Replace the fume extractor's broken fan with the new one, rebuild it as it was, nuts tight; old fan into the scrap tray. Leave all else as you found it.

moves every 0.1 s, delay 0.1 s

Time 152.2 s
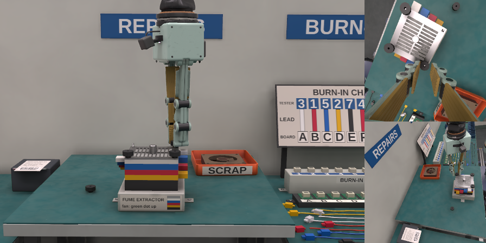C509 R497549498502600499467502594028e552367463

R488500494
R496500492
R506500496
R510500502
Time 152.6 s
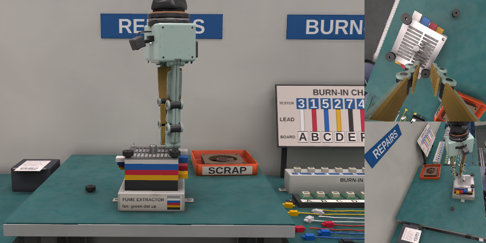C509 R494549495501600500467500594027e549367460

R510500504
R506500504
hold
R500500501
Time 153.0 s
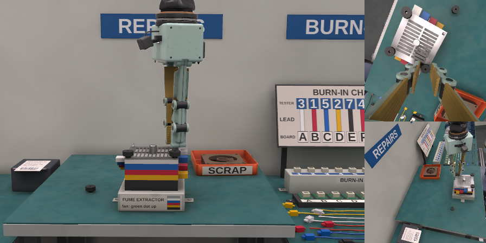C509 R497549497500600500467500594027e551366461

hold
hold
hold
R500500500500500500490
hold
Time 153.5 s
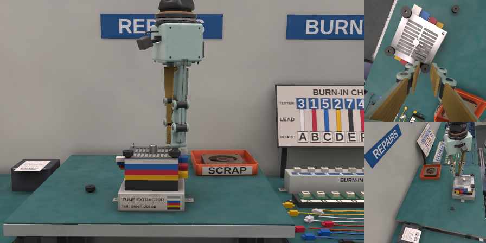C509 R497549497500600500467500594027e551366462

hold
hold
hold
R500500500500500500494
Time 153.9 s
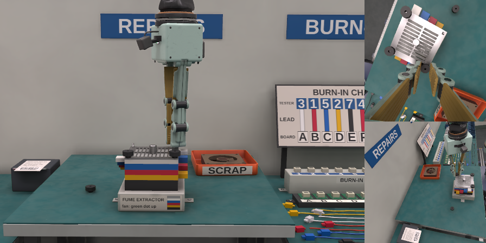C509 R497549497500600500467500594022e551366462

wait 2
R500500500500517500500
R500500500500533500500
R500500500500539500500
R500500500500540500500
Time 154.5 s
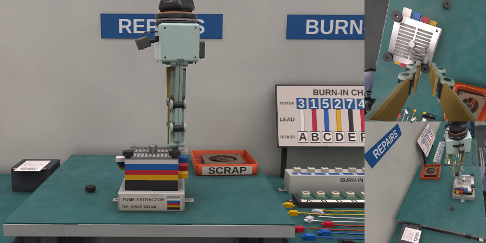C509 R497549497500600500490500600022e551366462

R499500500500540500500
R499500500500540500500
R500500500500541500500
R500500500500541500500
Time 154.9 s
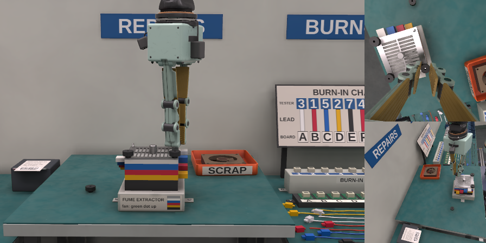C509 R497549497500600500547500588022e551366462

R500500500500541500500
R500500500500539500500
R500500500500525500500
hold
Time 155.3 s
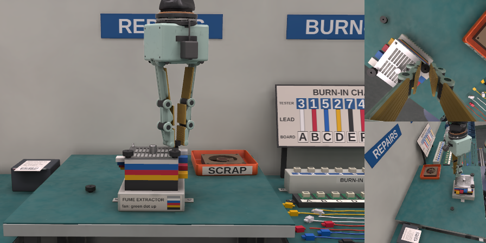C509 R497549497500600500587500549022e551366462

R500500501500504500500
hold
hold
R500500500500502500510
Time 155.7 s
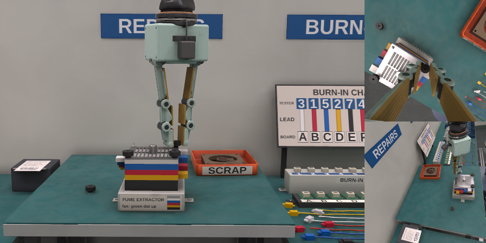C509 R497549497500600500591500542022e551366462

hold
hold
hold
hold
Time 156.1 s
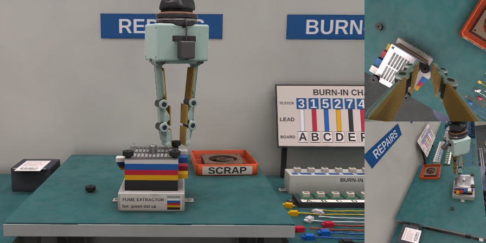C509 R497549497500600500591500541032e551366462

hold
R498488500500497500500
R493478501500494500500
R480480501500488500500
R465492502500483499500
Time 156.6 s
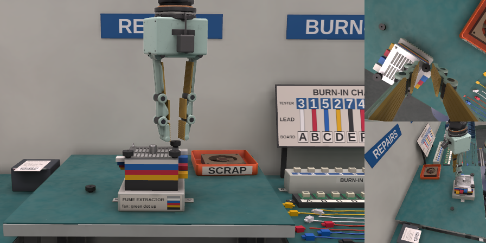C509 R496544497499600500589501545032e553364460

R457499503500481499500
R456500503500481500500
R457501503500481501500
R456501502500481501500
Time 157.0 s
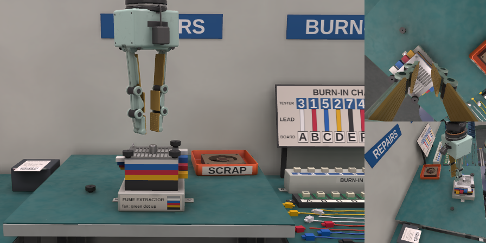C509 R479542498501600500574500567032e546369459

R456500502500481502500
R457502503501481502500
R459507503501481502500
R462515502500481502500
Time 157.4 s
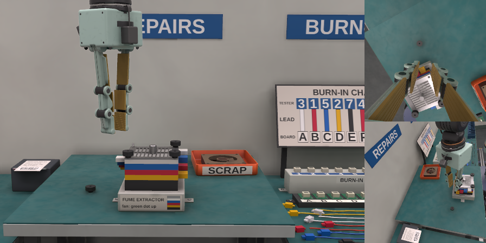C509 R460542499501600500552500585032e536378458

R472527502500481502500
R484536502500482502500
R493542501501482502500
R498543500501482502500
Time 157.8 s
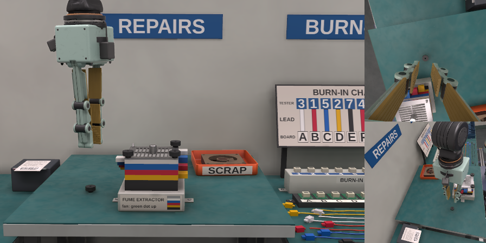C509 R448552500502600499526500597032e527391460

R501538499500483502500
R501531500500487502500
R501517501501493502500
hold
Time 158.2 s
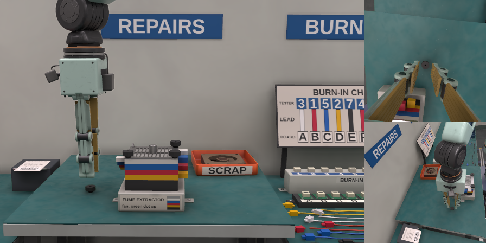C509 R448569500501600499502501600032e521401463

hold
R500500500500500500500
hold
hold
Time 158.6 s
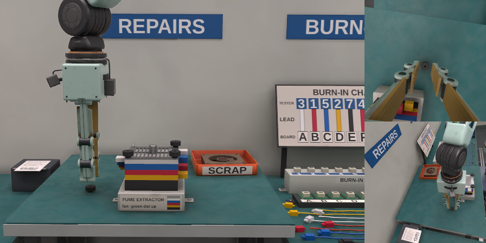C509 R448570500500600500500500600032e521401463

R501509499
R501517499
R501518500
R500511500
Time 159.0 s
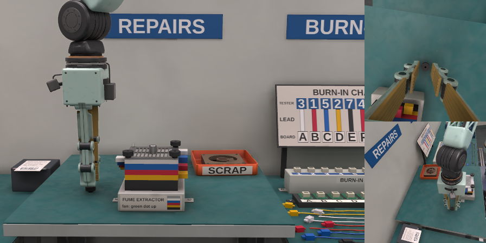C509 R448574500500600500500500600032e520403463

R500504500
hold
hold
hold
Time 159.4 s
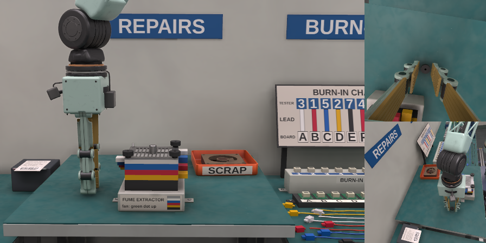C509 R448577500500600500500500600032e519405464

R500500500500500500487
hold
hold
hold
R500499500
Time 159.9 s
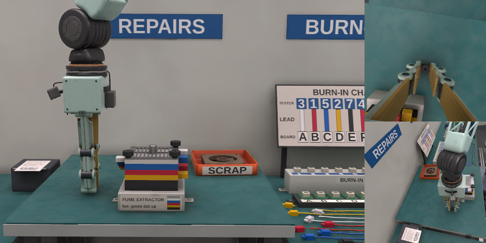C509 R448576500500600500500500600021e519405464

R500492500500499500500
R500482500500496500500
R500473500500491500500
R500468500500486500500
